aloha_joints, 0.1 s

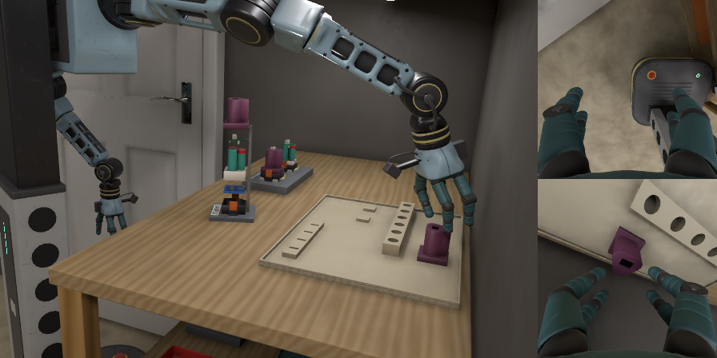R joints 84 81 -122 44 123 -45 -103, 389 -752 949, 28 -19 -94, 53 85 -1, 54, tips 19 -35 131, 19 35 131, -19 35 131, -19 -35 131. L joints -9 38 -56 78 -161 43 -41, 181 249 608, 0 0 -100, 0 -100 0, 112, tips 19 66 131, 19 -66 131, -19 -66 131, -19 66 131. Torso joints 811. Base. Camera -372 -1151 1224, 63 73 -27, 77 -64 5
[-0.151, 0.658, -0.970, 1.365, -2.816, 0.750, -0.719, 1.00, 0.019, 0.066, 0.131, 0.019, -0.066, 0.131, -0.019, -0.066, 0.131, -0.019, 0.066, 0.131, 1.471, 1.406, -2.124, 0.771, 2.139, -0.779, -1.799, 0.48, 0.019, -0.035, 0.131, 0.019, 0.035, 0.131, -0.019, 0.035, 0.131, -0.019, -0.035, 0.131, 0.811, 0.000, 0.000, 0.000]

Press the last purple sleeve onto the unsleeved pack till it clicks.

[-0.151, 0.658, -0.970, 1.365, -2.816, 0.750, -0.719, 1.00, 0.019, 0.066, 0.131, 0.019, -0.066, 0.131, -0.019, -0.066, 0.131, -0.019, 0.066, 0.131, 1.400, 1.381, -2.117, 0.739, 2.225, -0.746, -1.844, 0.48, 0.019, -0.035, 0.131, 0.019, 0.035, 0.131, -0.019, 0.035, 0.131, -0.019, -0.035, 0.131, 0.811, 0.000, 0.000, 0.000]
